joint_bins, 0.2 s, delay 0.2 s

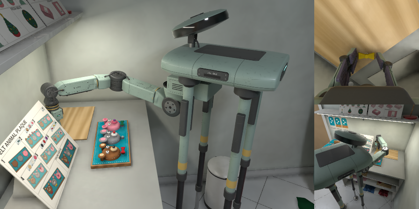R joints 2 100 -92 70 -80 91 -18, 745 348 32, 0 0 -100, -100 6 0, 54. Torso joints 603. Base. Camera -307 1060 752, 47 -77 -43, -85 -52 1

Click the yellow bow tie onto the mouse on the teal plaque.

128 128 128 128 128 128 128 69 128 128 128 128
